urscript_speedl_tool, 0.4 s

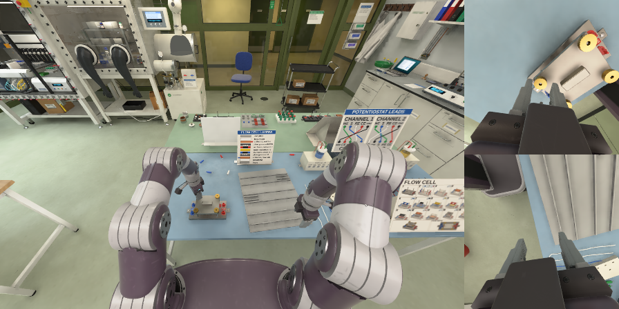R 311 695 313, 0 100 1, -1 -1 100, 64. L -192 755 468, 0 100 1, 57 1 -82, 36. Base. Camera 868, 0 69 72, 100 0 0

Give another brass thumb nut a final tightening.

speedl(in_tool([0.000, 0.000, 0.000, 0.00, 0.00, 0.00]), a=5) # right
rq_move(81) # right
speedl(in_tool([-0.025, 0.032, -0.034, 0.00, 0.00, -1.63]), a=5) # left
rq_move(158) # left
set_base([0.000, 0.000, 0.000])
